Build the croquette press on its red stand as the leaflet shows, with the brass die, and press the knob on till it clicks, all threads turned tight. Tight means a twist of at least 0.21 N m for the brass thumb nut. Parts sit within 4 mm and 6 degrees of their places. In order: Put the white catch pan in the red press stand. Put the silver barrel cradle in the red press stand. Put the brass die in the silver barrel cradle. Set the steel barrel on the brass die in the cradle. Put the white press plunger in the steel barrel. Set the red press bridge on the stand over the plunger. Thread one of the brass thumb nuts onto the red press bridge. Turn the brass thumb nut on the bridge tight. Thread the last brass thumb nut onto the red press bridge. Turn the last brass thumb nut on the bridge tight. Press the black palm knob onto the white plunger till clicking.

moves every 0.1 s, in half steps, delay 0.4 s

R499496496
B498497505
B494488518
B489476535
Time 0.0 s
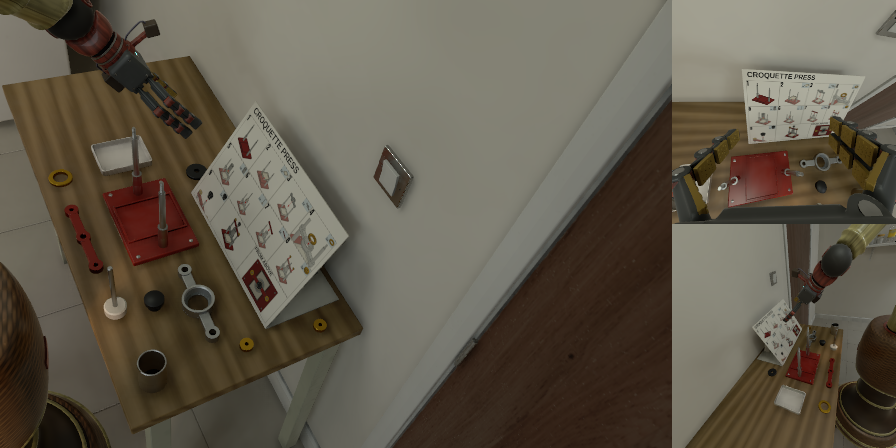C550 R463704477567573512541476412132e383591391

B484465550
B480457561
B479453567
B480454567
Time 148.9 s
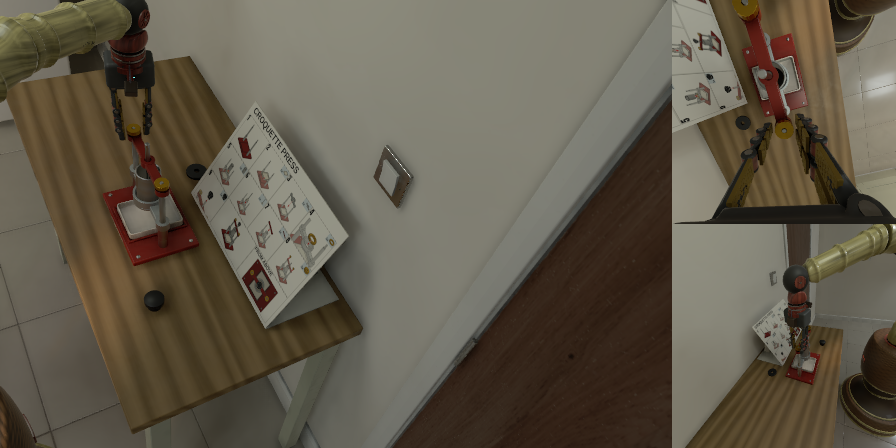C550 R434732492501600499408500461037e397645395

R499496498500412500500
R499496498500440500500
R499496498500488500500
R499496496500534500500
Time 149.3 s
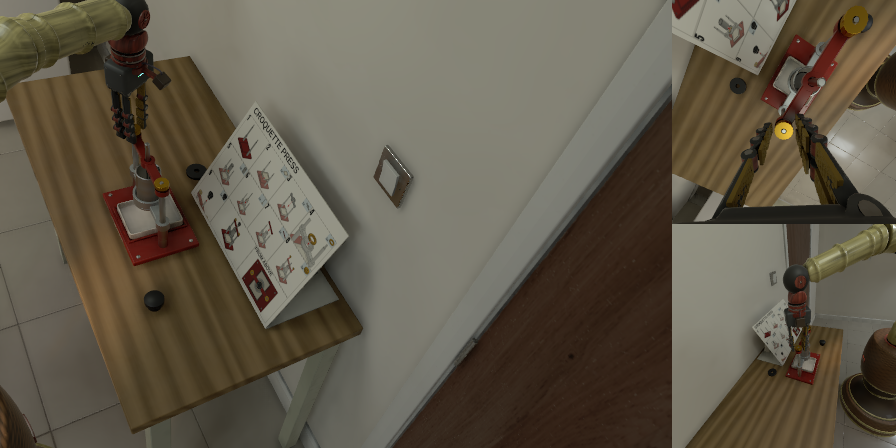C550 R435732492500600500465500406037e397644395

R499496496500574500500
R499496496500600500500
R499496496500610500490
R499496496500612500500
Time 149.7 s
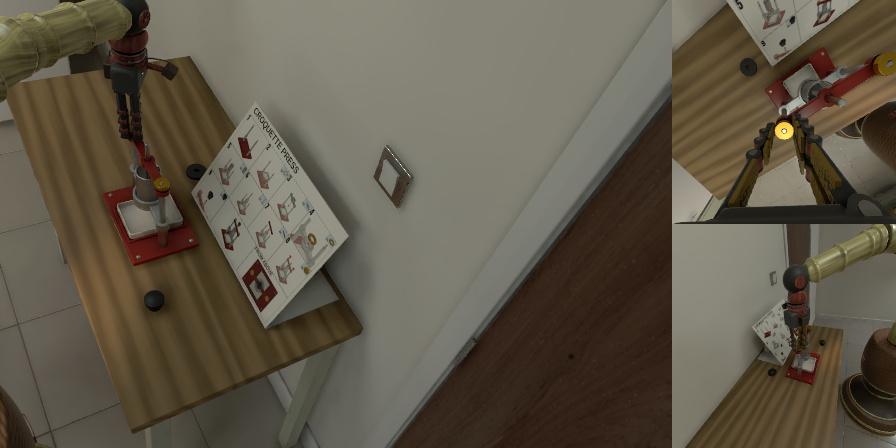C550 R435732492500600500493500400028e397645395

R499496496500612500500
R499496496500610500500
R499496498500610500500
R501496497500612500500
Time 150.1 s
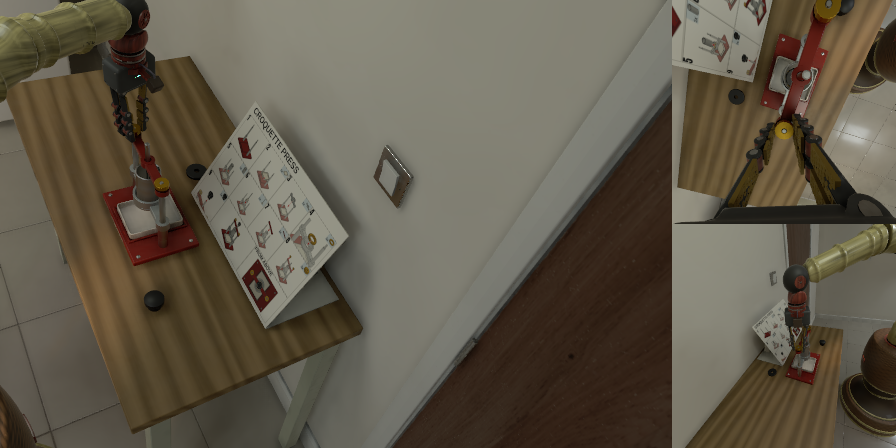C550 R435732492500600499429500429027e397645395

R501496497500612500500
R501496497502612499500
R501496497502612499500
R501496497502612499500
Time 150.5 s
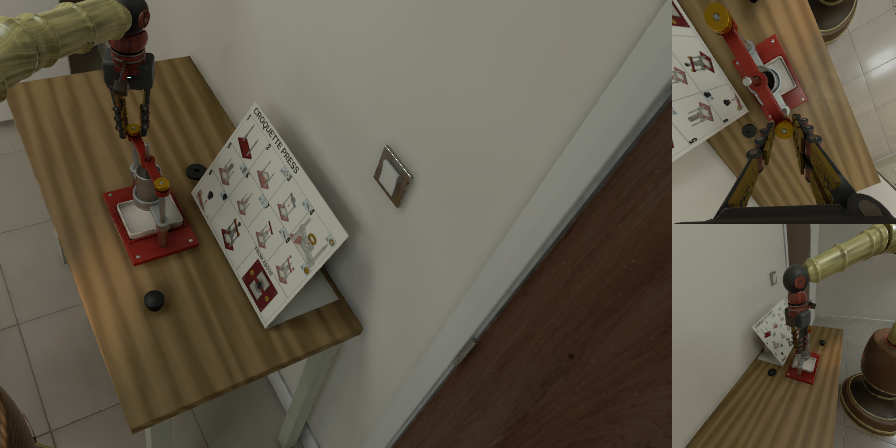C550 R434732492500600499400500503027e397645395

R501496497500610500500
R501496497500610500500
R503496497502612499500
R503496497502610499500
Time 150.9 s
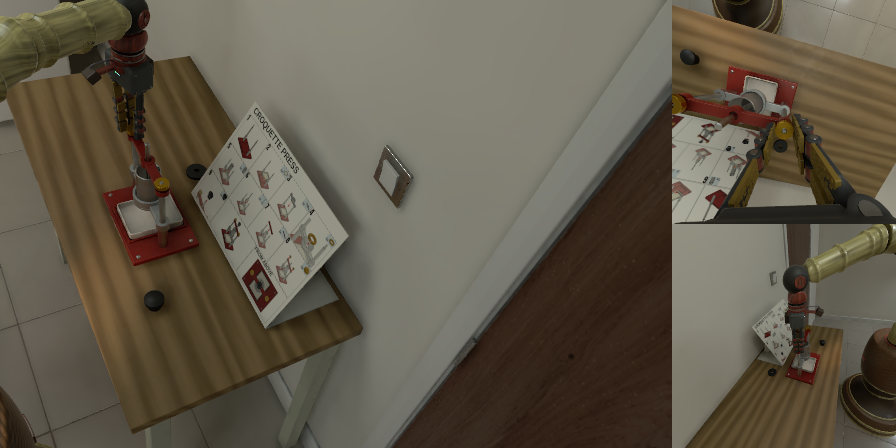C550 R434732492500600499427501568027e397645395

R503496495500592500500
R501496496500568500500
R501496497500538500500
hold
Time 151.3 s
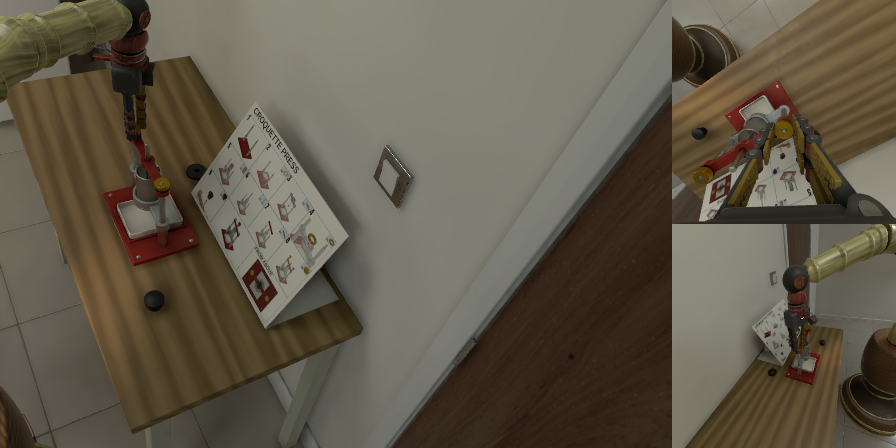C550 R434732492500600500508500600028e397645395

hold
R501496496499514498500
R501496496499526498500
R503496495500526500500
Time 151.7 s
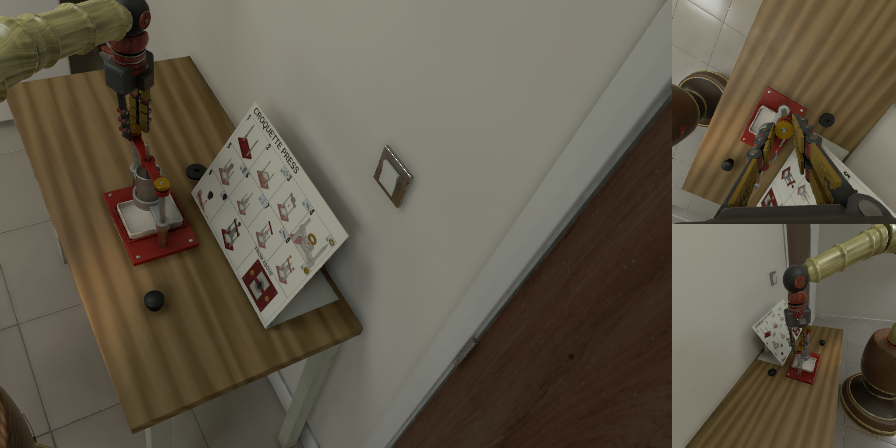C550 R434732492499600500546500589027e397645395

R503496495500522500500
R503496495500516500500
hold
hold
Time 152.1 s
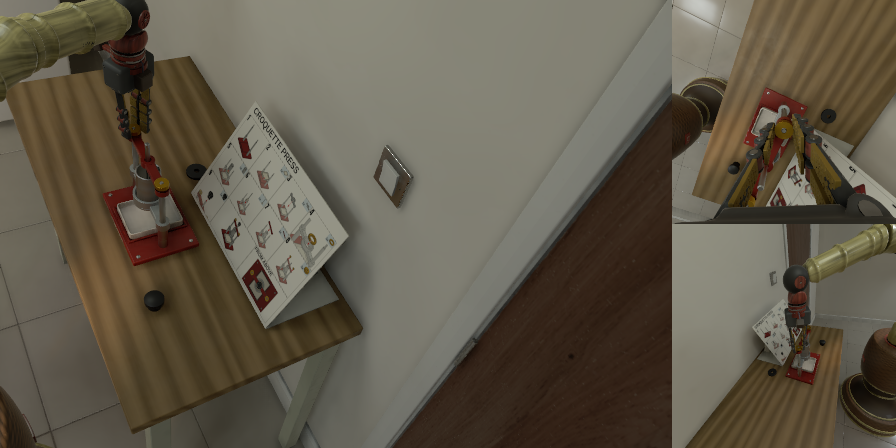C550 R434732492500600500555500583027e397645395

R501496497500500500514
hold
hold
hold
hold
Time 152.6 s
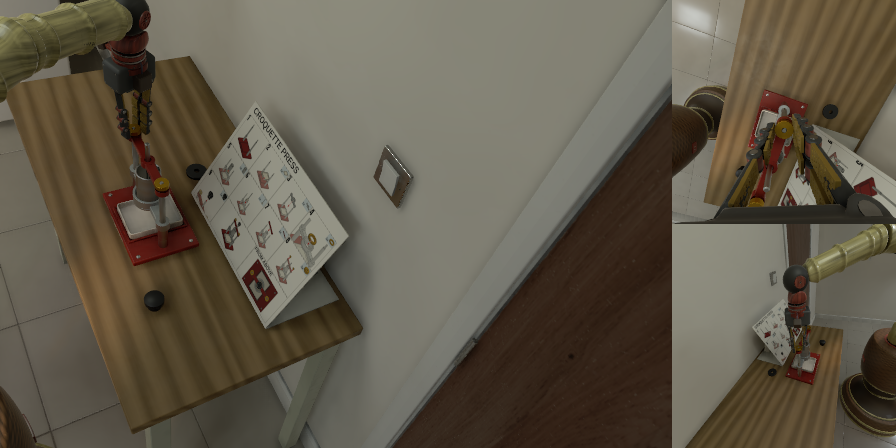C550 R434732492499600500562501579027e397645395

R499496496
R499494496
R499484496
R500472494
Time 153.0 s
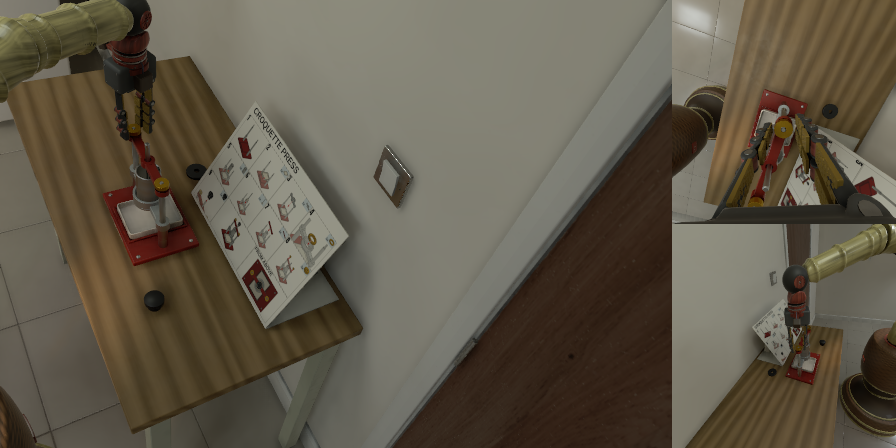C550 R435732492499600500562501579041e398645395

R504454486502498499500
R508440472502494499500
R515438444505480496500
R522450419509468495521
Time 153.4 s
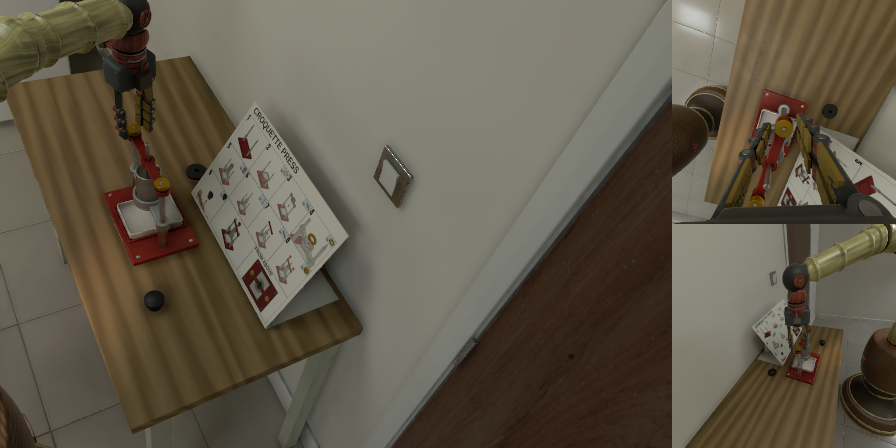C550 R435731492499600500562501579041e397645395

R522466402510456492500
R520482396511448488500
R517502398510444486500
R515516398510444484500
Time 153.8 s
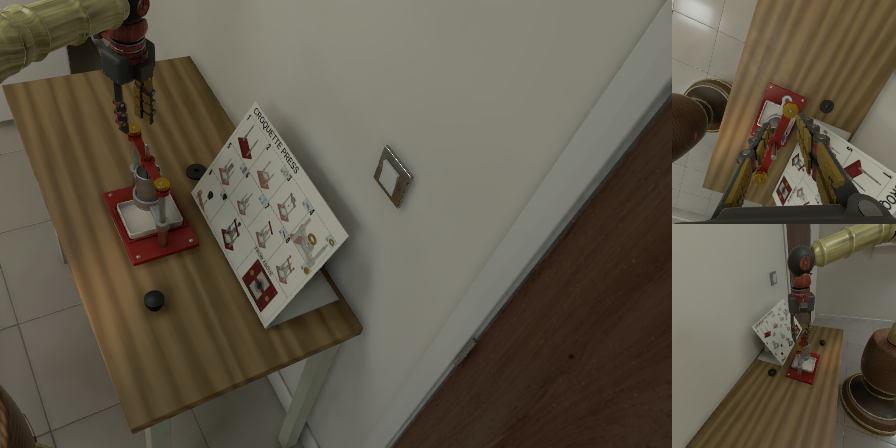C550 R437720484501600502554497584041e396639388

R512532401507444483500
R512542403506444479500
R512552410503442478500
R513558413503442476500
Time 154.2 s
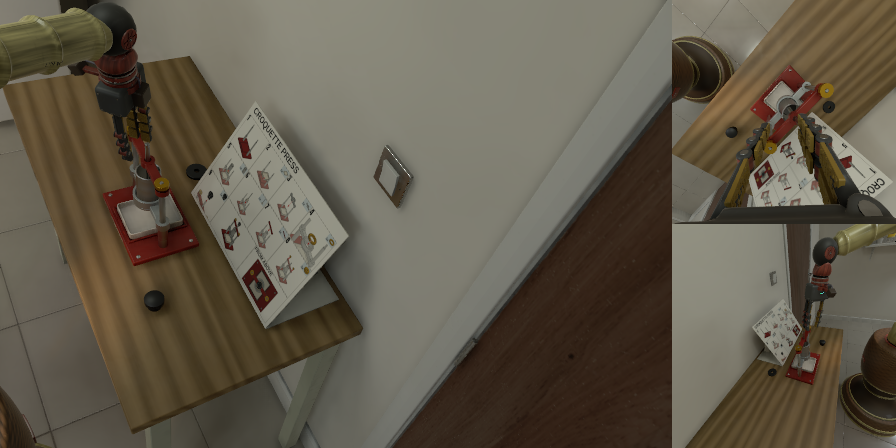C550 R441718463506599513518486597049e390629365

R515566419500444475500
R518568422499448473500
R522570425499450471500
R525572429497454472500
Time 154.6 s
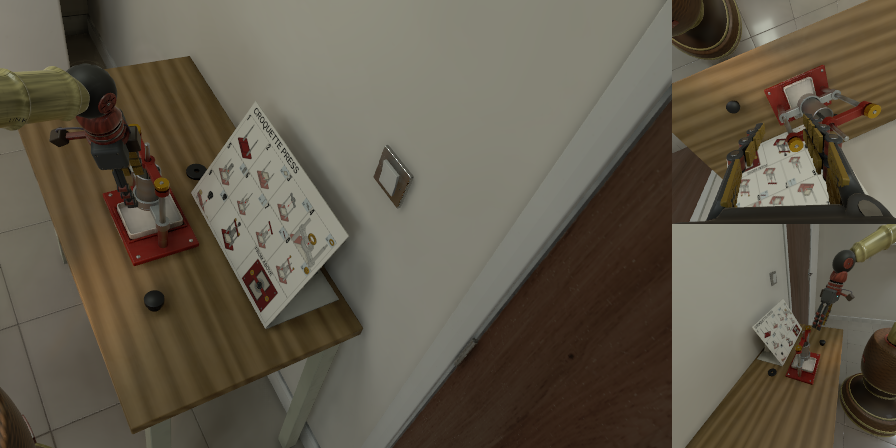C550 R443729443514597522474482595062e382626347

R526572432496466476500
R527570441496480482500
R525566449496496489500
R522558459497506497500
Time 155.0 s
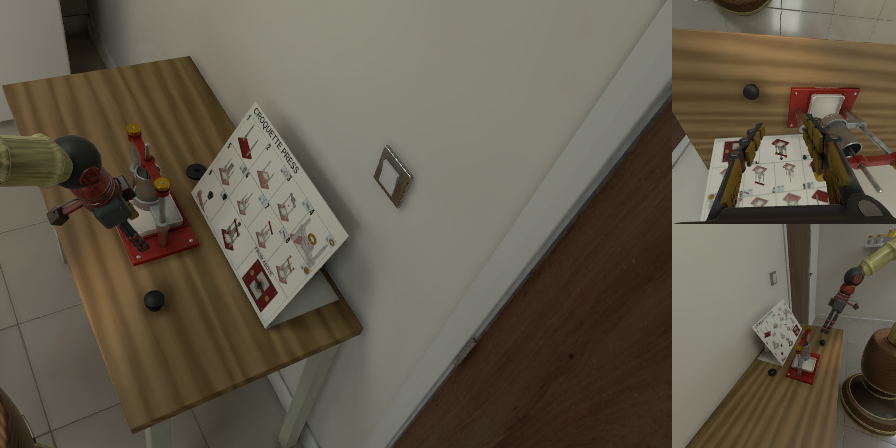C550 R447744428523593529437491577062e377627337

R518548473
R513536483500506500500
R508526491
R504514494
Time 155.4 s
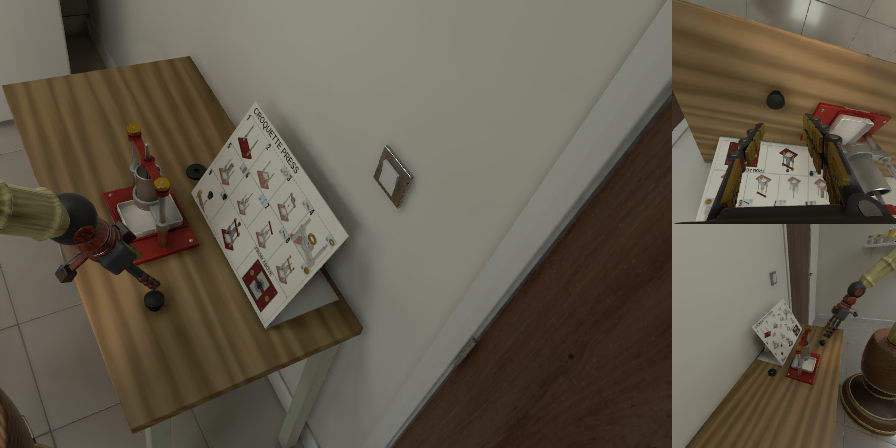C550 R453760416529591530428500569062e377629337

R503504497
hold
hold
hold
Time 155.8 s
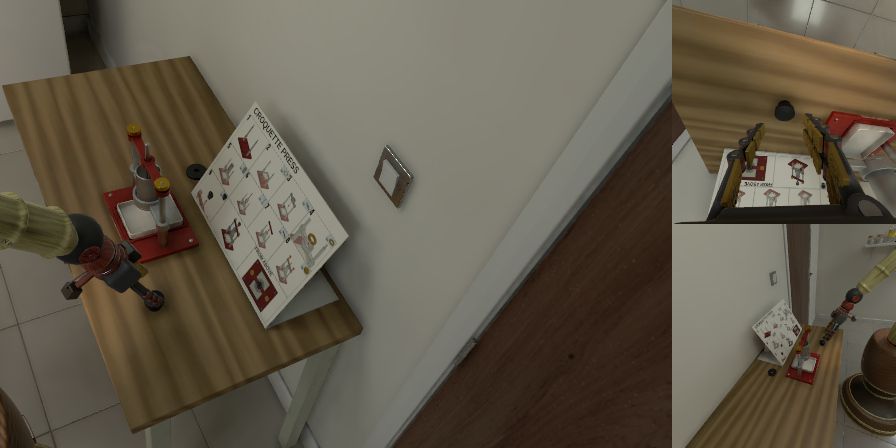C550 R455768413530591529430500572062e381631341

hold
R500498500
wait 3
R498508501
R499520504
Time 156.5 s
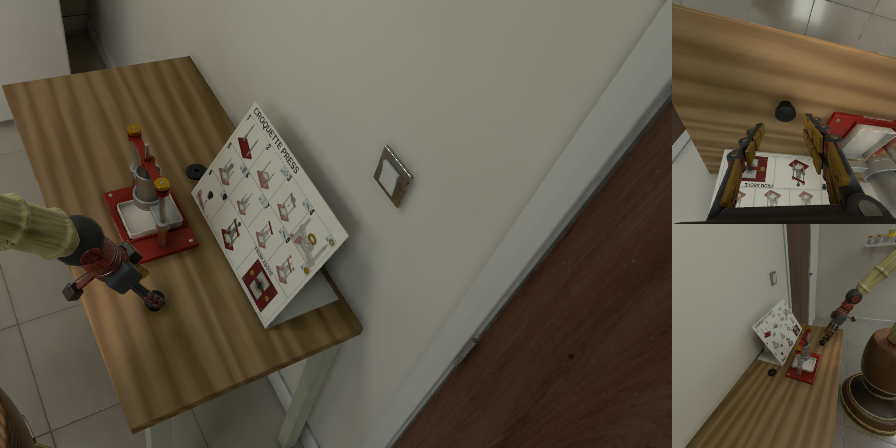C550 R455768413530591529430500572062e382631341

R503536508
R508544510
R506542506
R503534503501500497471
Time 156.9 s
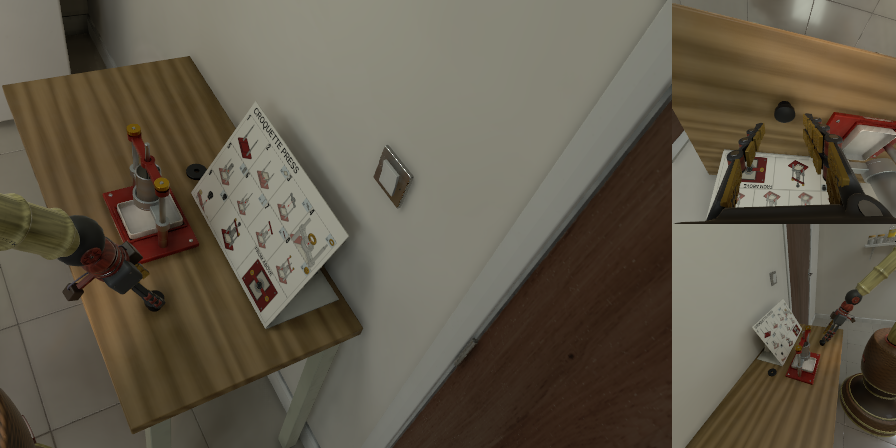C550 R455770414530591529430500572062e383631342

R503520501
R500512500
R502504499
hold
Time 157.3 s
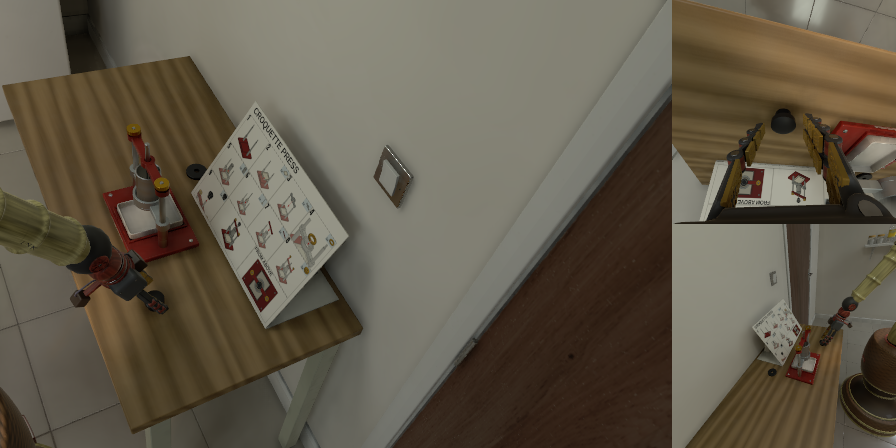C550 R457779416530591529430500572062e389634349

hold
hold
hold
R499484498
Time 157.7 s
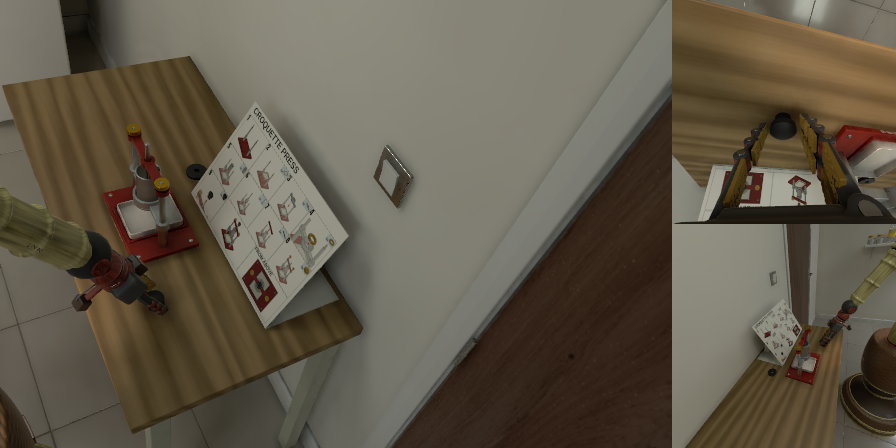C550 R457782416531591529430500572047e391636351

R499470498
R498450501500500500490
R496432508500498500500
R492414521500494500500
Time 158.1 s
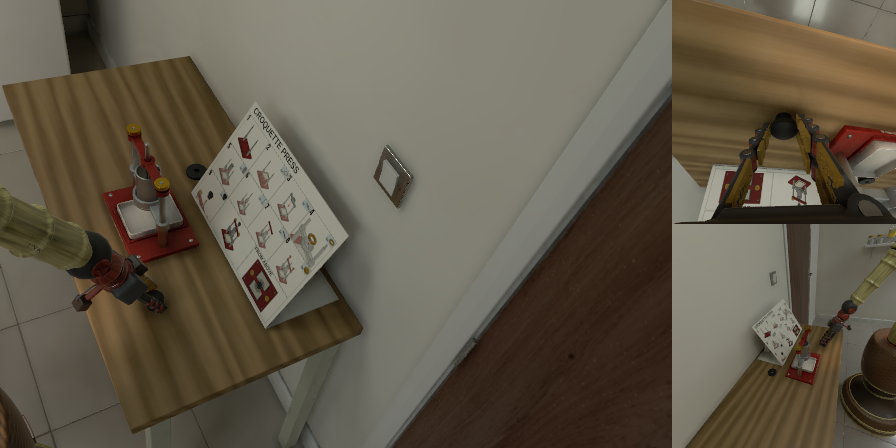C550 R457782416531591529430500572040e391636351

R489404535501492502500
R488400546501492502500
R487402551500490500500
R485402551500488500500
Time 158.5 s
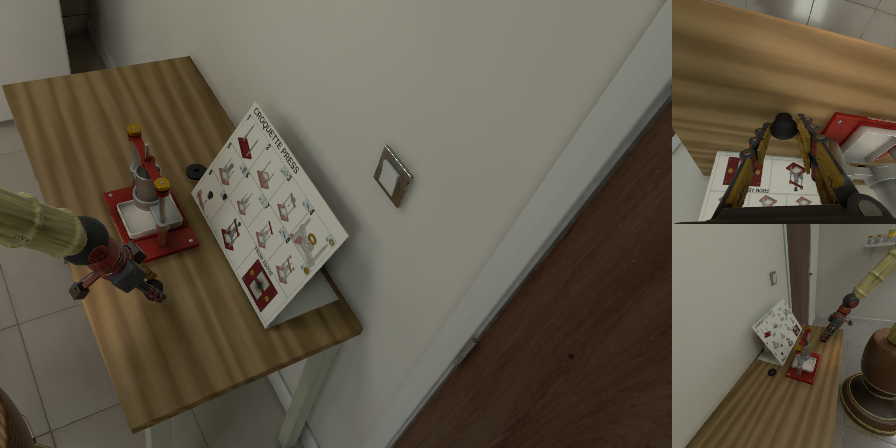C550 R456771418531591529430501571039e386633346

R485402551501488502500
R487400549501490502500
R489400548502490499500
R489402550502490499500
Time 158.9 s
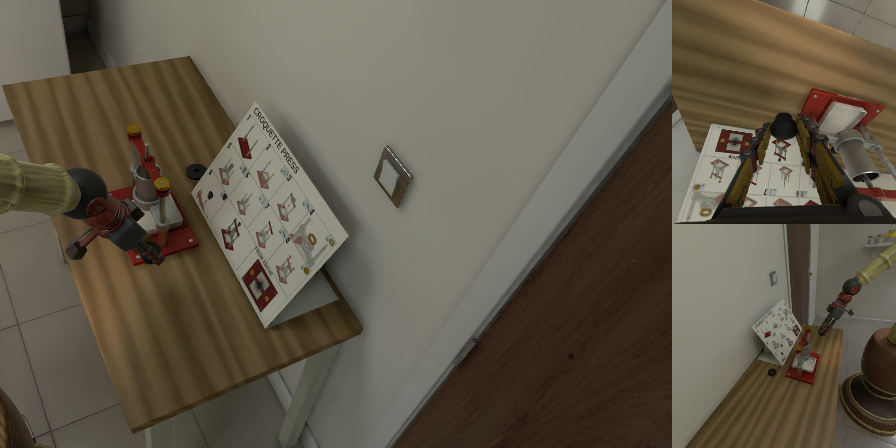C550 R454750428528591531425501566039e380628340

R489406554501490502500
R489412563501488502500
R487420570502488499500
R483434577502488499500
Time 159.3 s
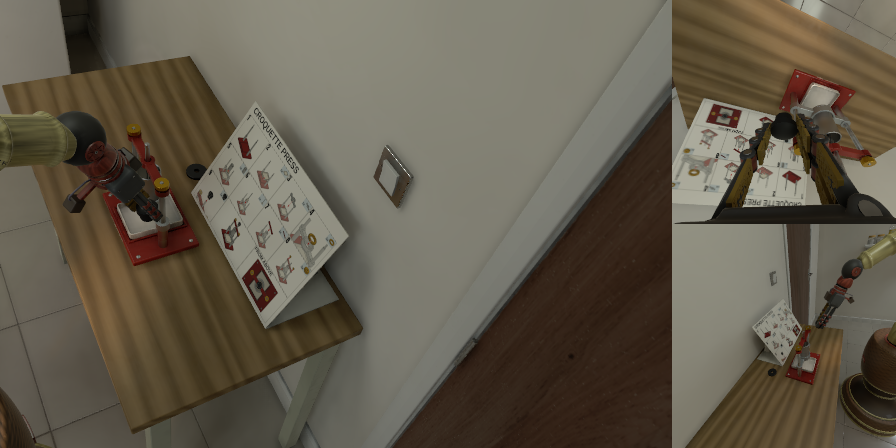C550 R451730439526591533420501560039e377626338

R481452582502488499500
R482476580502490499500
R485498570502490499500
R489514550503492501500
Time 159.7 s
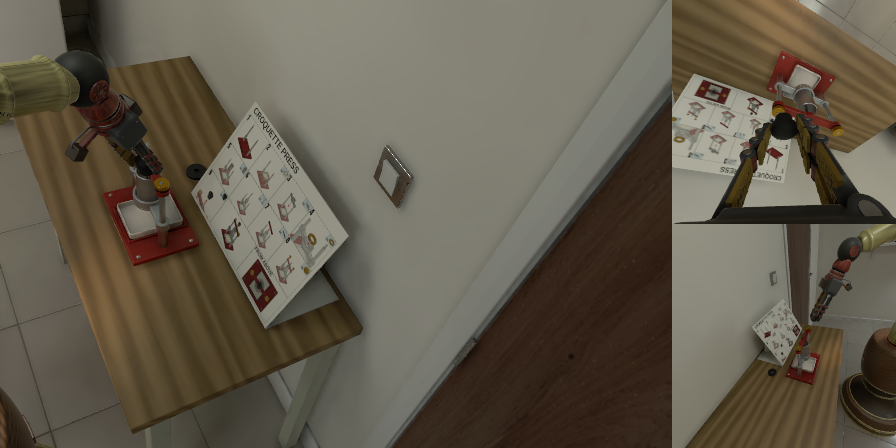C550 R449713453523591535416501554039e379624341

R491522530
R496520512502498499500
R499512503
hold
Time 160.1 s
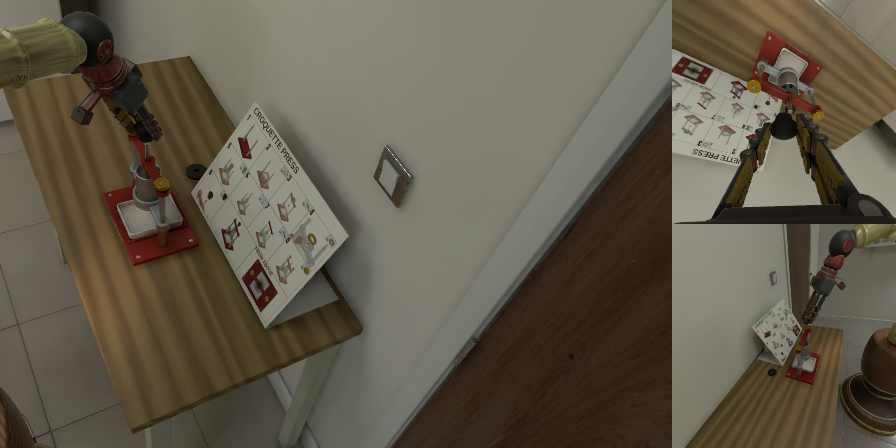C550 R445709470520591536412501547039e383625352

R499500496
hold
hold
R499506498
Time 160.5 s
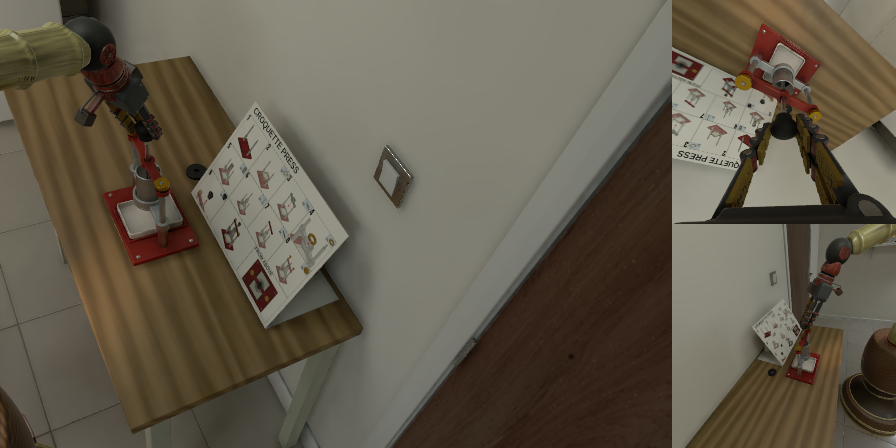C550 R445714473520591537411501546039e385627356

R501514497
R501520497
R499520498
R499520496
R499516496500500500500
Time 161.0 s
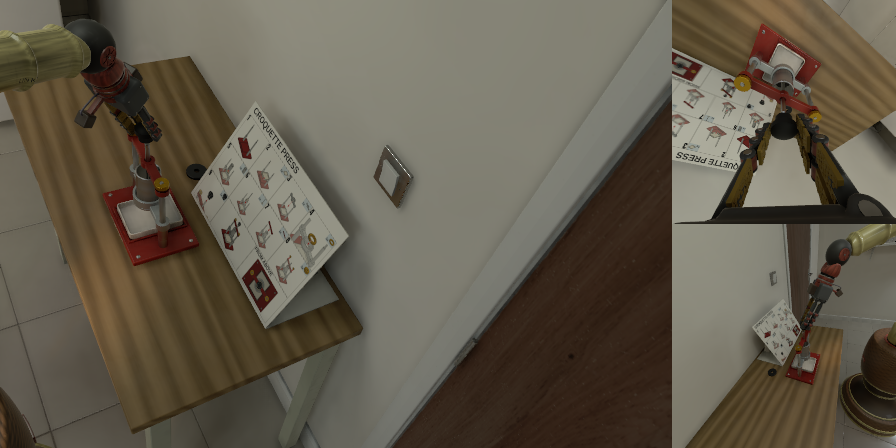C550 R444715473520591537411501546039e385627356

R499518496498500501500
R499520498
R499524496496500501500
R499534496495500504500
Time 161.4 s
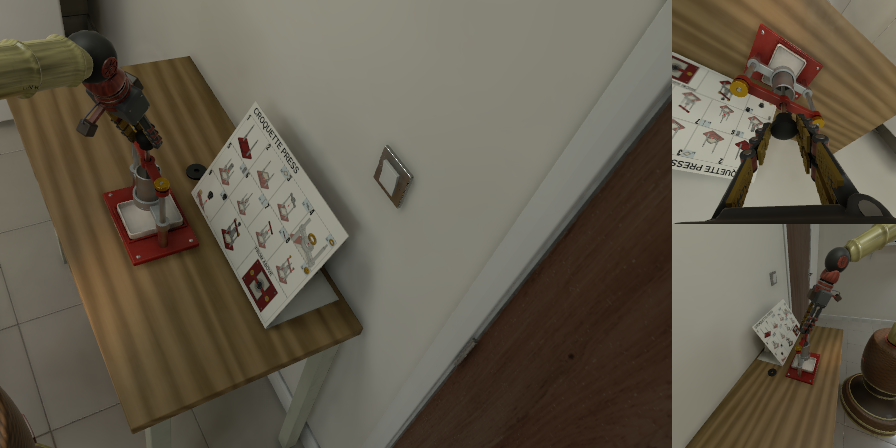C550 R445720473520591537411501546039e385627357

R499542496493500504500
R499546496
R499546496
hold
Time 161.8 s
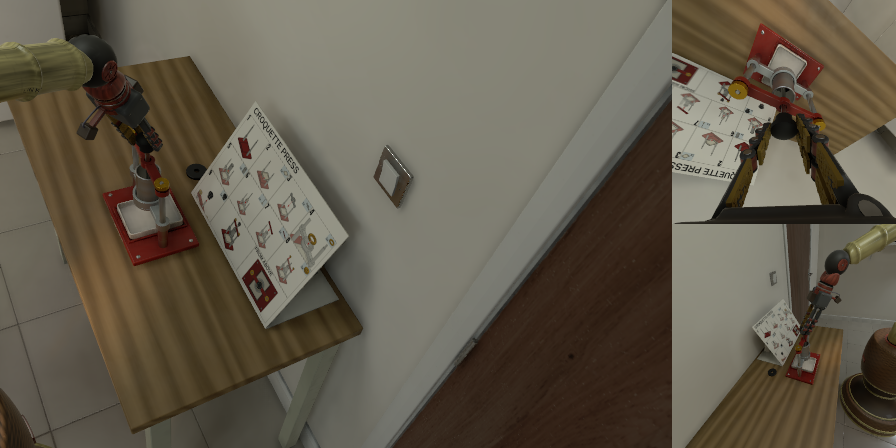C550 R445721473520591537411501546039e386628358

R499538496
R499530496
R499516496494500502500
R499502496498500501500
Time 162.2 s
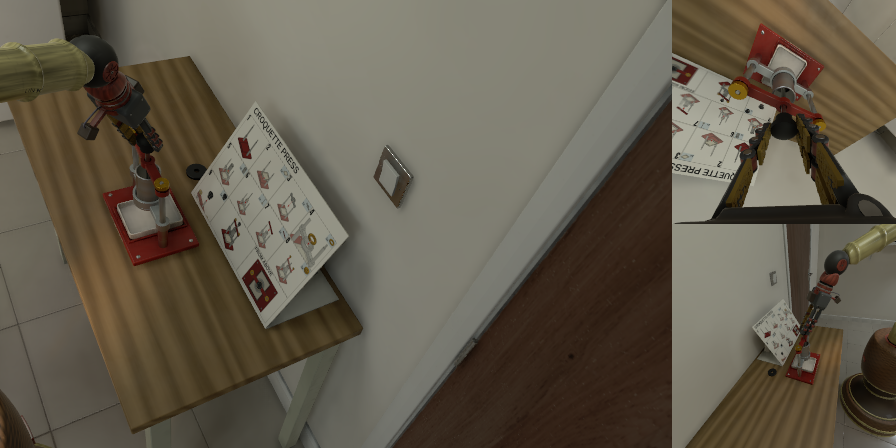C550 R445722473520591537411501546039e387628359

R498490494
R498478494502500499500
R498474494
R498476494
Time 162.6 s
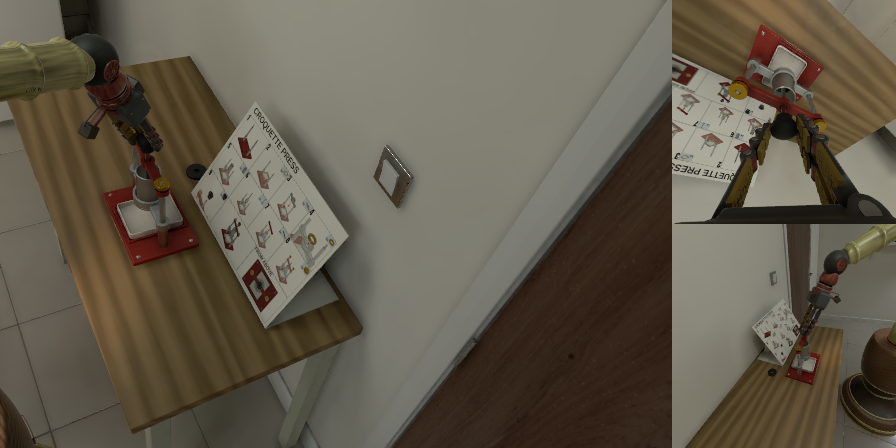C550 R445722473520591536411501546039e387628359

hold
hold
R499496498
hold
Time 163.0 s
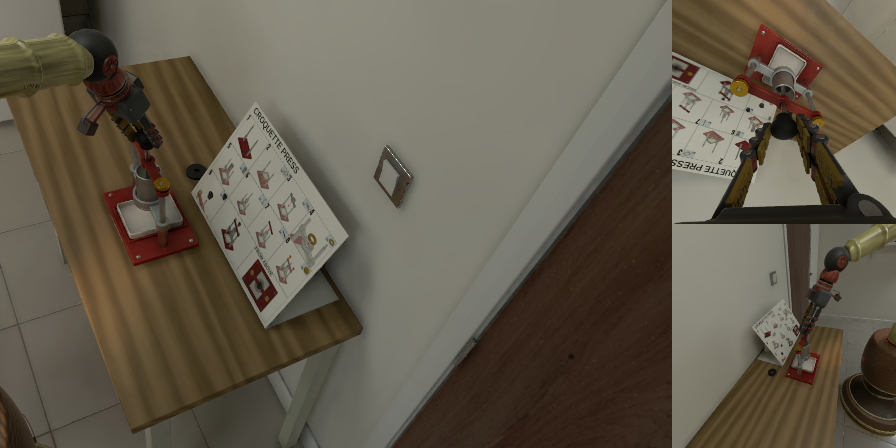C550 R445719473520591536411501546039e386628357

R499494496
hold
R501494496
hold
R499494496
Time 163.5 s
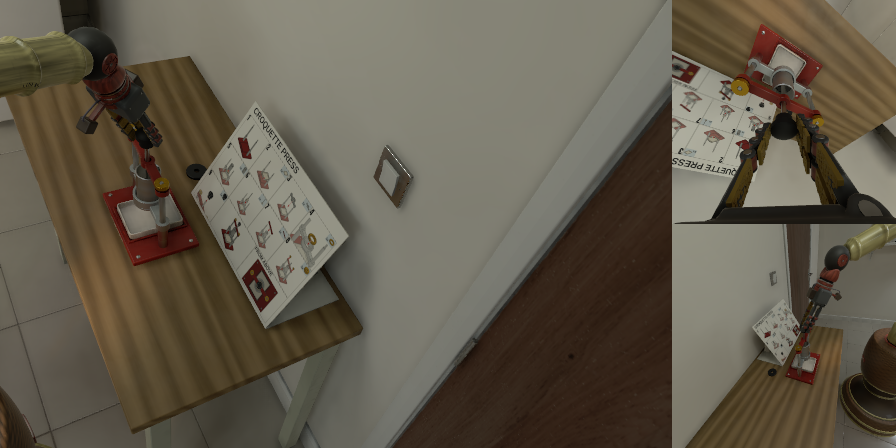C550 R445718473520591537411501546039e385627357

hold
R499496496
hold
R501500496
R501506496
R501514497501500502500
R501518497
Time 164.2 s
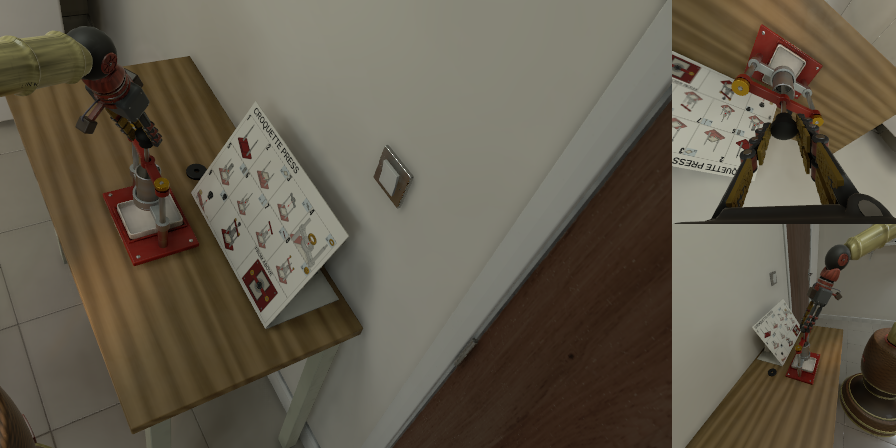C550 R444718473520591537411501546039e385627357

R501518497498500501500
R499512496
R499512496
hold
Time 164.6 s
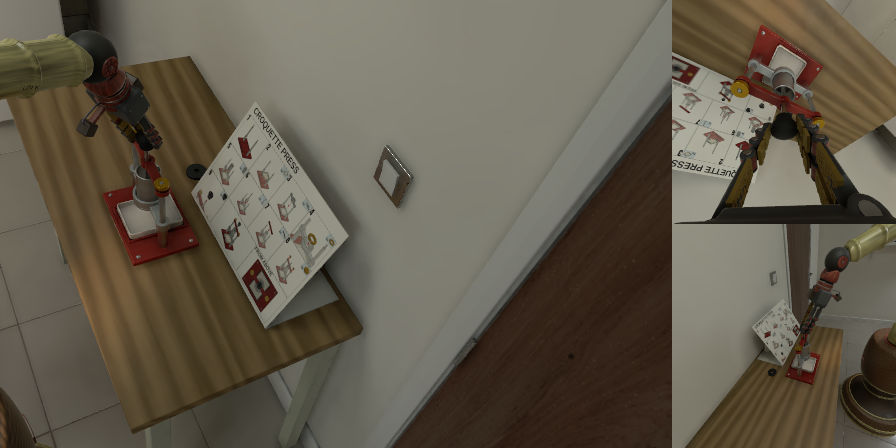C550 R445720473519591537411500546039e386628357

hold
R501508496
R501504496
R501502496
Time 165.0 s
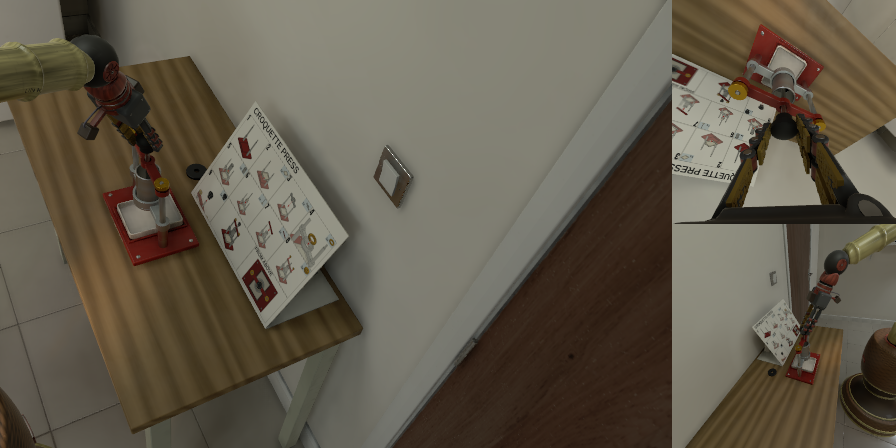C550 R445722473519591537411500546039e386628358

R501500496500500500516
hold
hold
R499500496
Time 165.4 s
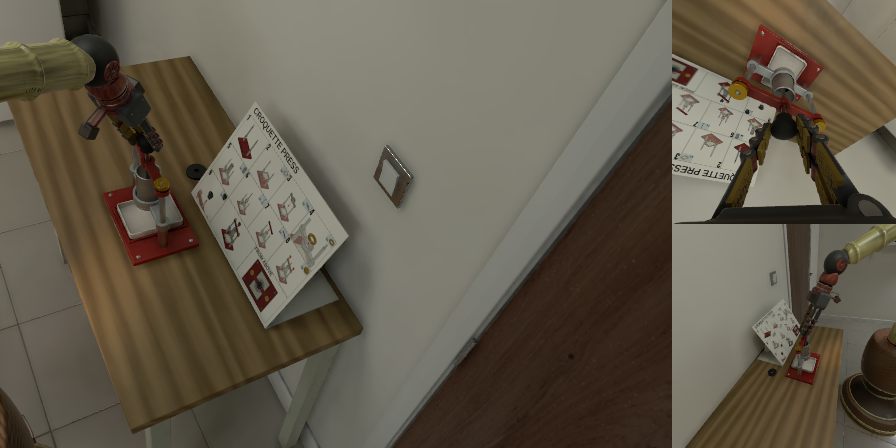C550 R445722473519591537411500546039e386628358

hold
hold
R498494494
R498486494
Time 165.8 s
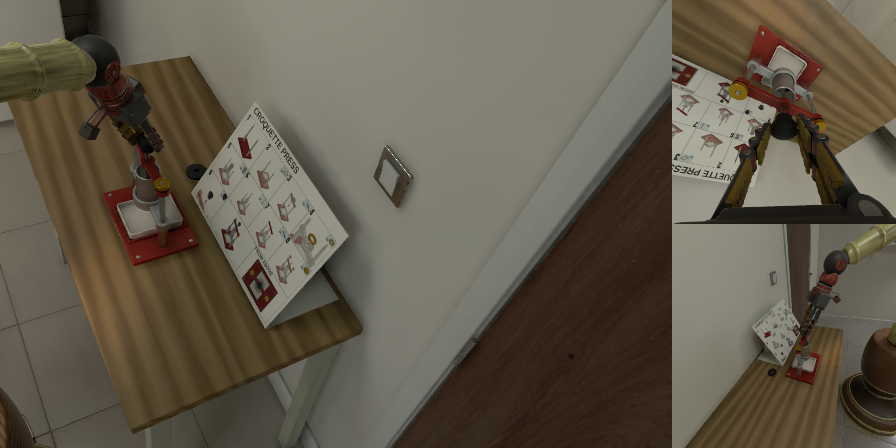C550 R445722473519591536411500546043e386628358

R497476492500500500514
R496460489
R493444485
R491428480
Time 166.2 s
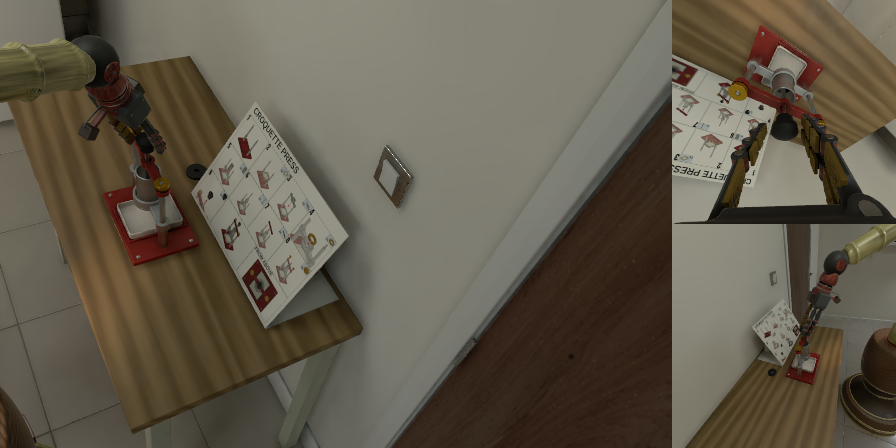C550 R445722473519591536411500546055e386628358

R491424478
R491428480
R492440482
R493450485
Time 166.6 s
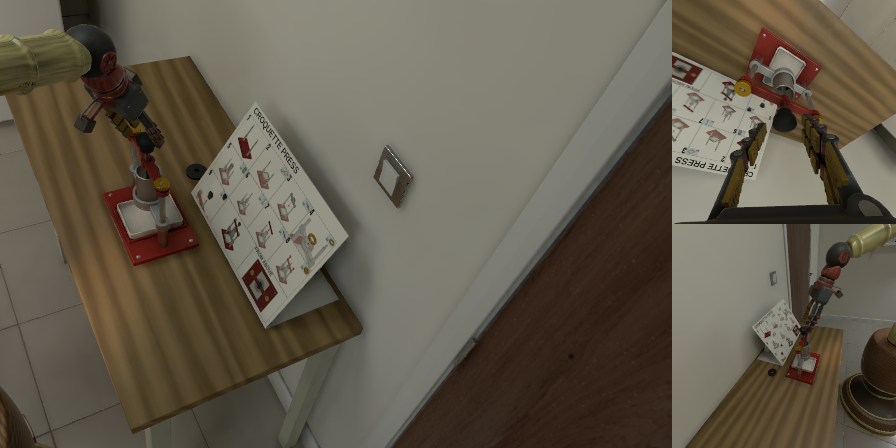C550 R444715471519591536411500546060e384627355

R494460487
R497472491
R497482492
hold
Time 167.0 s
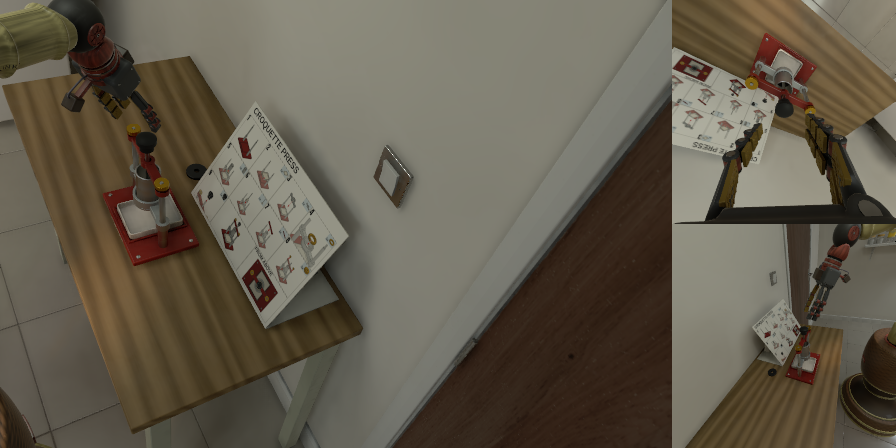C550 R442701467519591536411500546069e382624349

hold
hold
hold
hold
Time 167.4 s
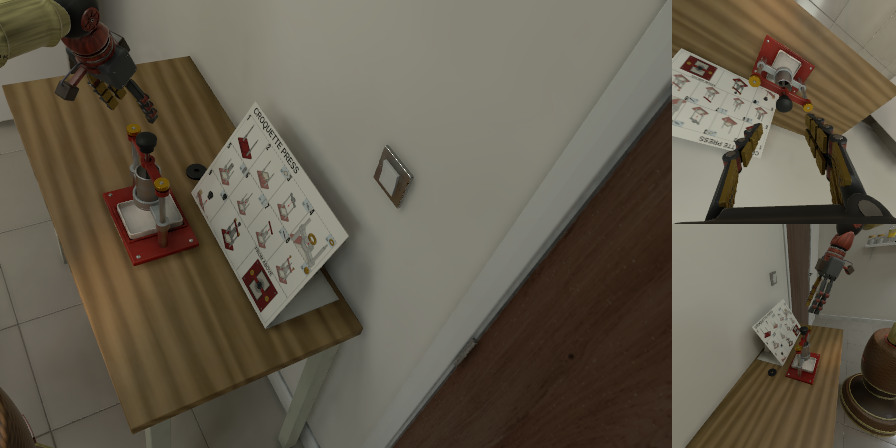C550 R441695466519591536411500546069e381624347

hold
hold
hold
hold
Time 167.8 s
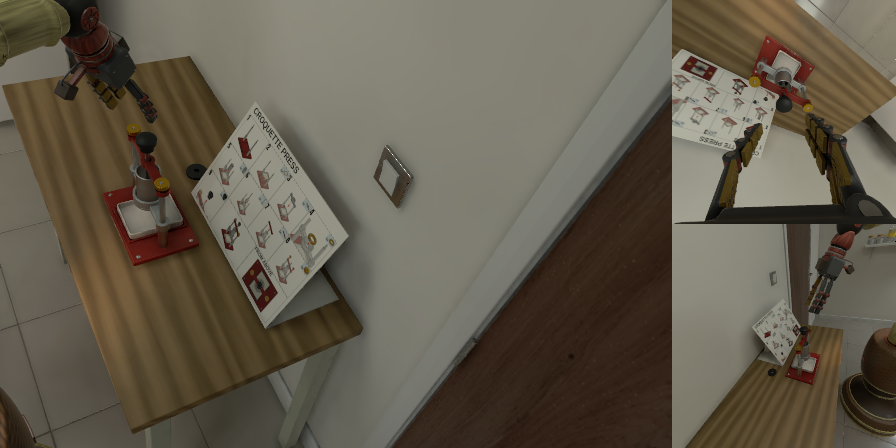C550 R441695466519591536411500546069e381624347

hold
hold
hold
hold
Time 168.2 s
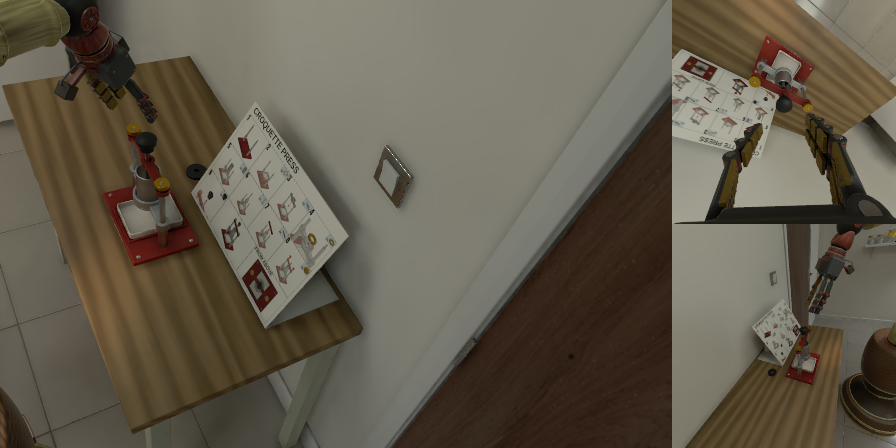C550 R441695466519591536411500546069e381624347

done
